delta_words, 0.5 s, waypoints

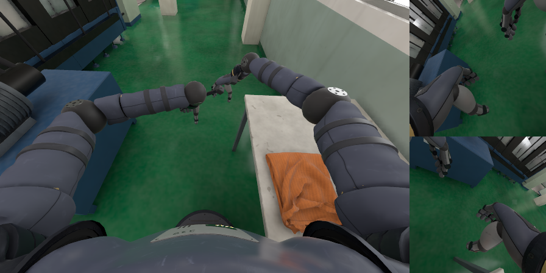R 90 473 587, 3 100 -2, -84 3 54, 70, tips 15 4 125, 21 89 125, 4 89 126, -12 90 122, -26 88 109. L -56 473 455, 1 100 -3, 40 -3 -92, 71, tips 15 -4 125, 21 -89 125, 4 -89 125, -13 -90 121, -27 -88 109. Base. Head 0 55. Camera 662, 0 82 57, 100 0 0

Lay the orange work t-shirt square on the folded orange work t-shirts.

R right 1 down 1 away 2 tipaway 0 close 1t500500500i500500500m500500500r500500500l499503499 L right 2 down 2 away 3 tipaway 0 open 1t500500500i500500500m500500500r500500500l499497499 B500500448 E499500
